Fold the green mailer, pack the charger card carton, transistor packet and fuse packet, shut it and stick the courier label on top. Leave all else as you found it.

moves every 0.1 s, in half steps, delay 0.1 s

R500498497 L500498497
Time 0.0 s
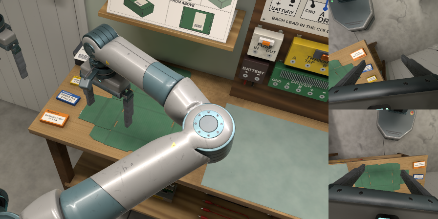C551 R471710415500600500416500555128e530647354 L376733482500600500416500555128e293679469

B500496502
B500487506
B501475513
B501463519
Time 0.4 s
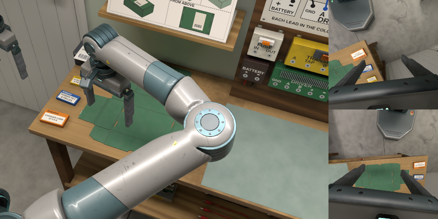C551 R473709415500600499415501553128e534647354 L376733479500600499415501553128e295679465

B501452524
B502443528
B502438531
B502436532
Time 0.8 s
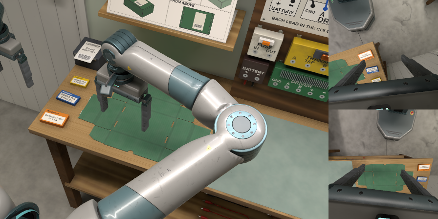C551 R486709410500600500411500546128e551647355 L385732466500600500411500546128e304679446

B502436532
B503439531
B502444529
B502452524
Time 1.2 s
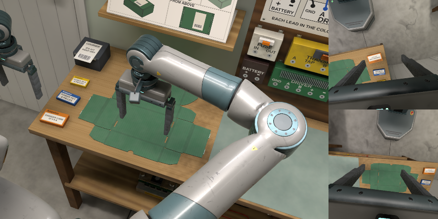C551 R500710406500600500408500538128e569647358 L394733453500600500407500538128e315679425

B501462519
B501473513
B500486507
hold
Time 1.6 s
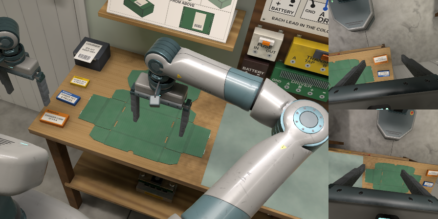C551 R508710405500600500406500534128e578647359 L400732447500600500406500534128e322679416

hold
R496498499
hold
hold
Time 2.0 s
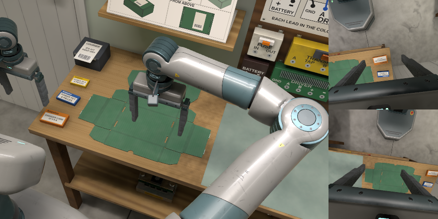C551 R506709405500600500406500534128e578647359 L399733448500600500406500534128e321679416

R503500497 L503498497
R500508497e499512501 L500508497e503512503
R499524499e499528501 L500524497e503528503
R500544497e499548501 L500544497e503546503
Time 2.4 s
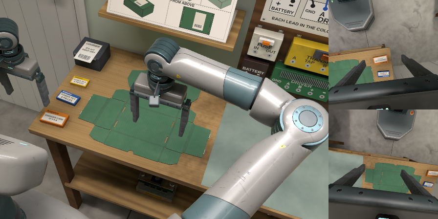C551 R507711405500600500406500534128e578648359 L399734448500600500406500534128e321681416

R501560499e500562503 L501558499e503560503
R503568497e500570503 L501568499e503566503
R501570496e500570503 L501568499e503566503
R501566496e500568503 L500564497e503564503
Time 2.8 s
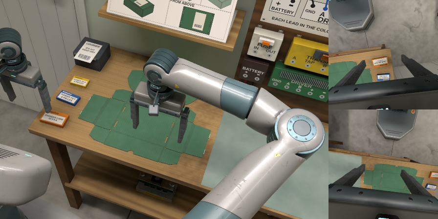C551 R507721405500600500406500534128e578658359 L399744448500600500406500534128e321690416

R500560497e500564503 L500558497e503562503
R500552497e499558501 L500552497e503558503
R500540497e497548500 L501540499e504550504
Le504534504
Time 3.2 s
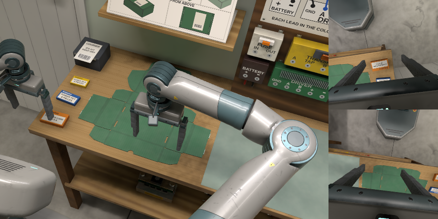C551 R507730405500600500406500534128e578667360 L399753448500600500406500534128e321699416

hold
R501500499
hold
hold
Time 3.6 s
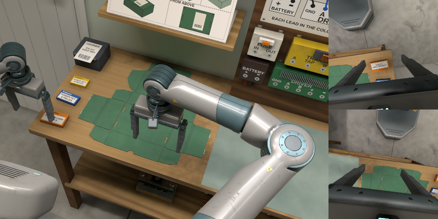C551 R507731405500600500406500534128e578669359 L399754448500600500406500534128e321701416

R519506512 L522494509
R538512529501500501493 L544490520500500500493
R563522549 L571484537500500497500
R583528564502500504489 L590480549500500497490
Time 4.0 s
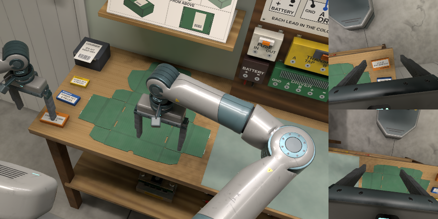C551 R511733409500600500406500534121e580671358 L404753451501600500406501534121e326701420

R594532572 L603478556500500497500
R597532577502500504489 L609476558500500497489
R599534576503500503500e512528492 L611476560500500497500
R599534579503500503489e507528498 L609476561500500497489
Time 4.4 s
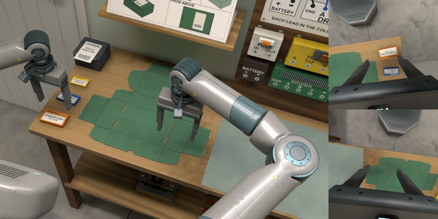C551 R526738421497600500406497534099e583677356 L421750460502600498406502534100e342701429

R597536577 L609478561501500496500
R594542574503500503489 L608484560501500496489
R586560566 L598510556
R571580553504500501494 L586542548501500496492
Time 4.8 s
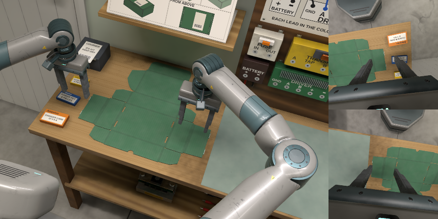C551 R541745433495600500406495534077e583682357 L437748470504600498406504534078e360700435

R550602534 L558576534
R529614518 L531600520
R515608508 L509602508
R506590500 L499590501
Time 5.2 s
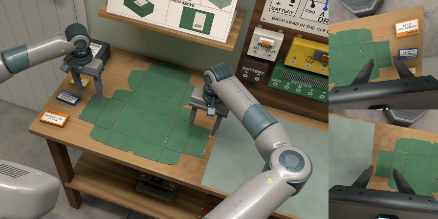C551 R547762438495600501406494534071e584691358 L445762474505600498406505534070e367706436

R503558500 L497558500
R500532497
L499512499
hold
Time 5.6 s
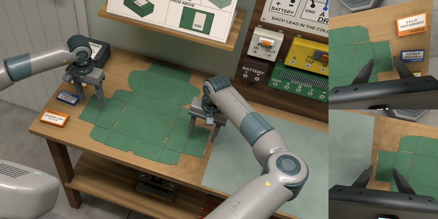C551 R548769438495600502406495534071e584695358 L445769475505600498406505534070e366710436

hold
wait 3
R499496499 L499496499
L497494497
R497496497
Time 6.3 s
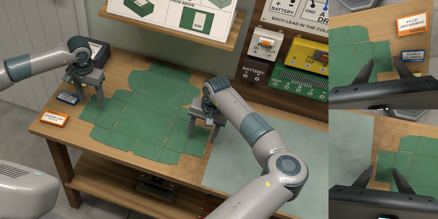C551 R548769438495600502406495534071e584695357 L445769475505600498406505534070e366710436

hold
L500498497
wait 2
R499518501 L499520499
R497538503 L497540500
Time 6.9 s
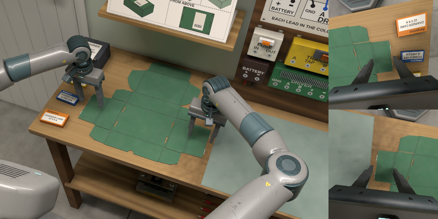C551 R547769438495600502406495534071e584695358 L444769475505600498406505534070e366710436

R497548503 L497548500
R499542501e492520509 L497542500
R500532497e495512506 L499530499
R500520497 L499520499
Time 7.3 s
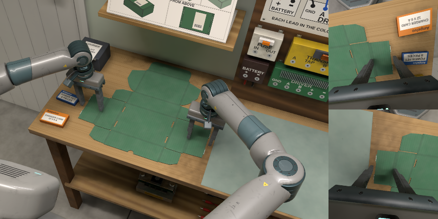C551 R547776438495600502406495534071e583699358 L444776475505600498406505534070e366713435

R500512497
L499510499
hold
hold
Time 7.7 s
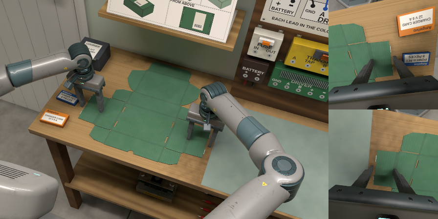C551 R547777438496600502406495534071e582698359 L444777475505600499406505534070e366714435

R496506499 L503504497
R489500501 L507500495
R486500501 L511500494
R482498502 L514498494
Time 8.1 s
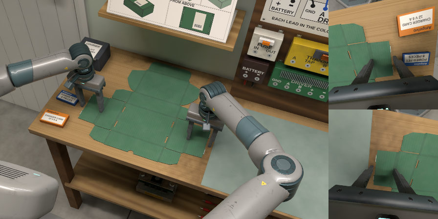C551 R547777438496600502406496534072e582698359 L444777475504600499406504534071e367713435

R482488502502500507497 L515488492498500493500
R486476501503500511500 L512476492497500489500
R489464501505500515500 L511462494496500486500
R485452502507500517500 L515452492493500483500
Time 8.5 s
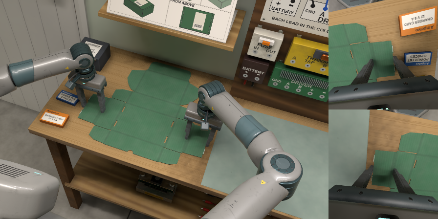C551 R545776439494600502406493534070e583698359 L446776474506600498406507534071e366713435

R479448505508500518500 L519448491493500481500
R474448508507500519500 L526448489493500481500
R468454509507500519500 L530454487493502481500
R469462510507498517500 L530462487493502483500
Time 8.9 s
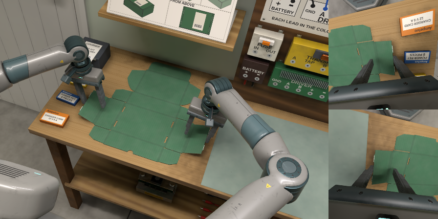C551 R543768439485599505407485534071e585696356 L447768474514599495407515533072e364711435

R489488501 L511488494
R512514492503500506500 L487516502498500493500
R530540487 L468542509500500497500
R535552485 L465552509
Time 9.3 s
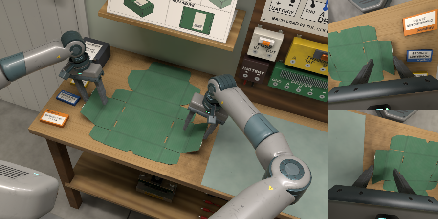C551 R543766439481598507408480533070e586697354 L448766474519598493408520533071e362712435

R522548490 L476546505
R511536494 L489536501
R496522499500500503500 L503522497500500497500
R487508502502500504500 L510508495498500496500
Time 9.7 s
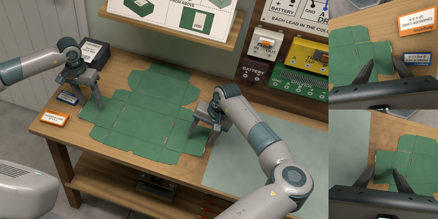C551 R546774438480598507408479533069e587701353 L445774475519598493408521533070e360715433

R483488504503500511500 L514490494497500489500
R485474502507500517500 L514474494493500483500
R485462502507500519500 L515462492493500481500
R479456505508500521500 L519456491492500479500
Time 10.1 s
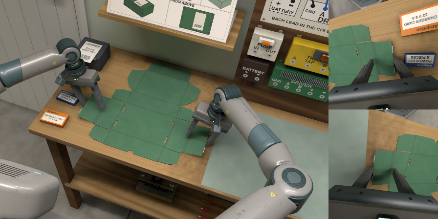C551 R545772439475596509409473533070e588702351 L446772474525597491409526532071e358716433

R474456508508498521500 L526456489493500481500
R469462510508498521500 L530462487493500481500
R469476510507500517500 L528476487493500481500
R475490507506500514491 L524490489495500485489
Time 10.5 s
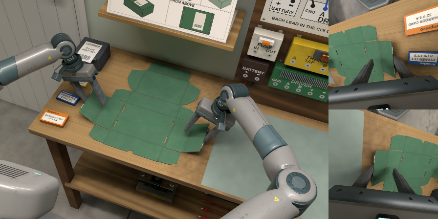C551 R542766440465593512413463531070e589702350 L449766473534593488412536531071e357716433

R482508502505500510500 L515508492497500489500
R493524499502500507467 L506524497498500493467
R503532497500500503500 L496532499499500499500
R507532495499500499500e496508504 L489532501501500501500
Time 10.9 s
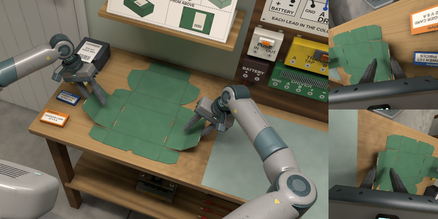C551 R540768441461591514415458531037e589705349 L452768472539591486414542531036e357718432

R507522495e497502503 L492522500
Re497500503
hold
R499500499501500499481 L499500499500500500482
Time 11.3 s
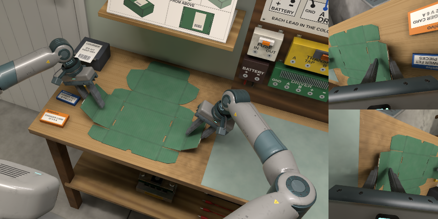C551 R541771440461591514414459531037e589705349 L450771473539591487414541531036e356719431

hold
hold
hold
R499500499500500500491 L500498497500500500482
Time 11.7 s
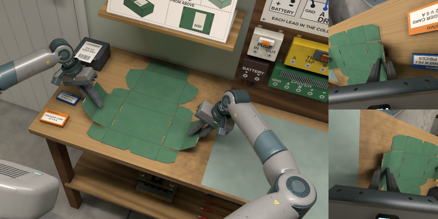C551 R541771440462591514414459531018e589705349 L450771473539591486414541531018e356720431

R499500499500500500491
R504500496499500499495 L496498499500500503500
R504498496499500499495
hold
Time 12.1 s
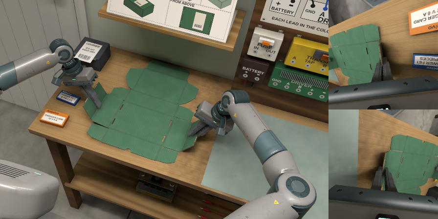C551 R539771441460591514415458530004e589705349 L451771472539591486414542531002e356720431

hold
hold
hold
hold
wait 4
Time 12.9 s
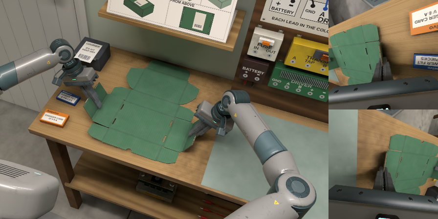C551 R539771441460590515415457531004e589705349 L451771472539591486414542531002e356720431

hold
hold
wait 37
R505496494506500487500 L492494500510500504500
R504492493513500480500 L491490498520500505500
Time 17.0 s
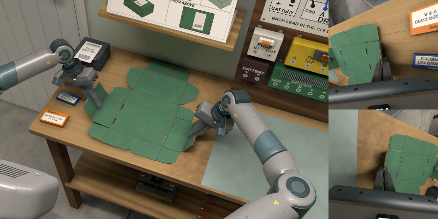C551 R539771441460590515415457530004e590705348 L451771472539591486414542531002e356720431

R504488490517502475500 L493486496527498506500
R504488490518502474500 L493484493530498506500
R504490490519502476500 L494486495530498506500
R504492490519502476500 L494486495530498506500
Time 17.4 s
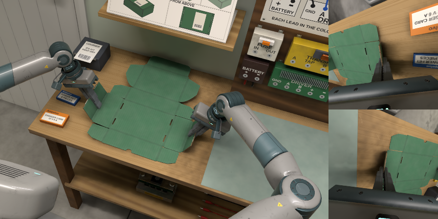C551 R539769440469592523411464527004e592702345 L451770471537593498413535535002e352718430

R504494490519504476500 L494486495529498504500
R502494489519504476500 L495486493530496503500
R502496489519504476500 L495488493530496503500
R501496487519504476500 L497488492530496503500
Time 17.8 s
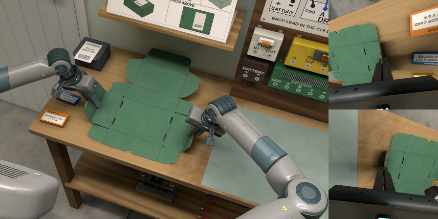C551 R538767439479592533408470525003e594701342 L451768470535593513412528539002e349718429

R501498487517506478500 L497488492530496503500
R501498487517506478500 L497488489530496503500
R501500487517508478500 L497488489530496503500
R499500486517508478500 L498488487530496503500
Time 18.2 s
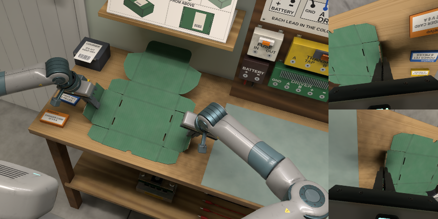C551 R537765438490589544406477524003e595700340 L450766469533590527411521541002e346718428

R501500484517508478500 L498488487530494503500
R501500484517508478500 L498488487528494501500
R501500484517508478500 L499488486528494501500
R501500484517508478500 L499488486528494501500
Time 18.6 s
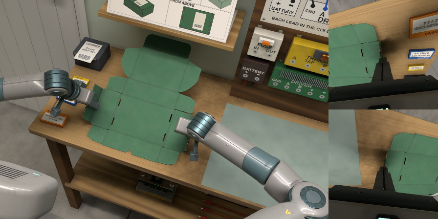C551 R536763436500585553404485525003e595700339 L450765467531586541409514540002e345718428

R499502483516510479500 L499490486528494501500
R499502483517510481500 L501490484528494501500
R499502483517510481500 L501490484530494500500
R499500483517510481500 L499490483530494500500
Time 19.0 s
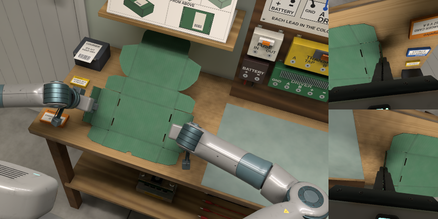C551 R535762434511578562404492527003e594702340 L449763465528579554408507538002e346720428

R498502482519512479500 L499492483531492501500
R498502482519512482500 L499492483530492500500
R501504487511506491500 L499494486517498499500
R505506491499498504500 L500498492500506494500
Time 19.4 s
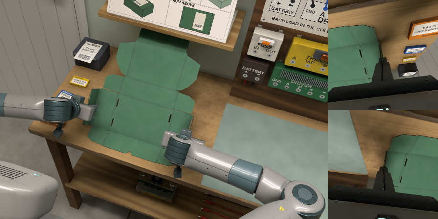C551 R534761432522569569405498532003e593706343 L449762463525570567406501534002e348724427

R507510490490488518500e525480458 L497502492483514492500
R505512483482482526500e530476443 L491504489471520490500
R503512473478480534500e535472432 L486504482465522488500
R501512466476480535500 L483504477461522486500
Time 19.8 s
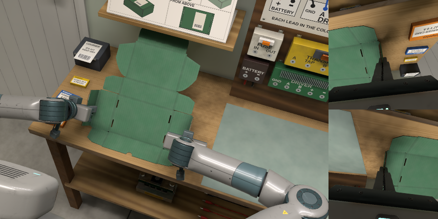C551 R535761431510574567404491525003e597702335 L448762461534574558409510541002e340721424

R502510464476482538500 L482504475462522485500
R503510467476482538500 L480504477462520485500
R506508476478484537500 L482502484462516485500
R509506484480488534500 L484502494467514486500
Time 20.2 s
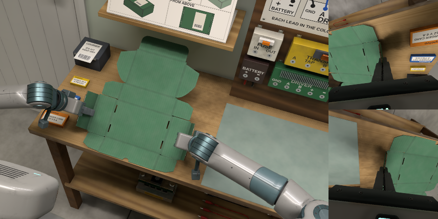C551 R534764426486581557405472516003e601700325 L446764457547581535416528548002e331717420

R511502491487494523500 L487500499477508490500
L490500502488504495500
R511500497496500502500
hold
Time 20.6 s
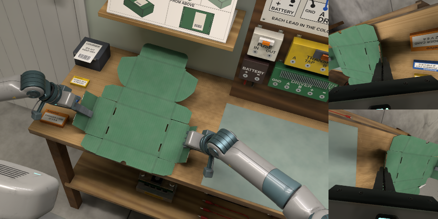C551 R534764425471581551409460513003e602700322 L446764457553582521421539547002e328717419

hold
R508500497 L492498503
L492498503503500503538
hold
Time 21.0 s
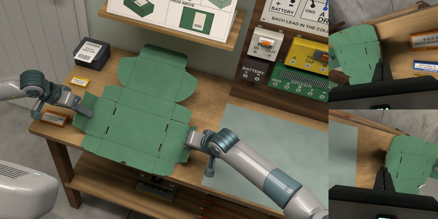C551 R534764425471581551409460513003e602700321 L445764457554582521421540547005e328717418

hold
hold
L497496497500500500500
L481482497497504492500
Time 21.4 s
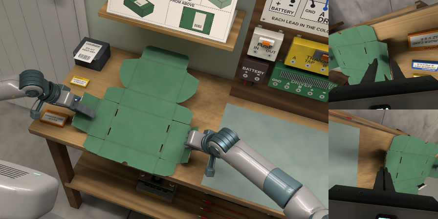C551 R535764425473582550409461514003e602700322 L445764457553582522421538548040e328716418

L463466496493508483500
L444450503486510474500
L433440512477508469497
L439446531469500472500
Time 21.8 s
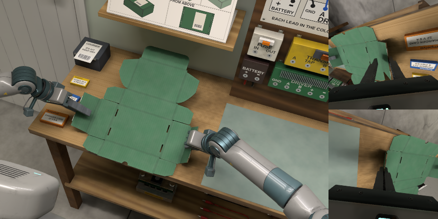C551 R535764425473582550409461514003e602700322 L439759457560578516426547549040e319714412

L456458549461492478496e490490493
L472472561457486485500e519496517
L485484567454482491494e540502533
L491492570453480495500e552506541
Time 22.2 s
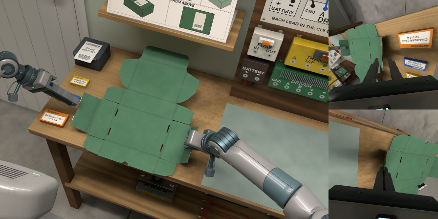C551 R535764425473582550409462514003e602700322 L432753465569572503431564534027e318712412

L499498572453478495495e563512546
L512504576453478495500e576512553
L527510581453478495494
L547522585453480495500
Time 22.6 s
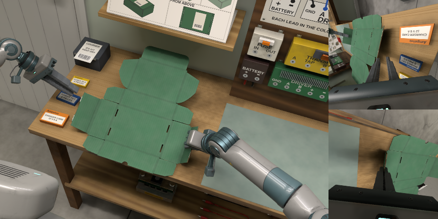C551 R535764425473582550409462514003e602700322 L432753477572569492431572508016e329714420

L564530590454480494493
L577536588456482492500
L584538584457482494492
L598540559462484495500
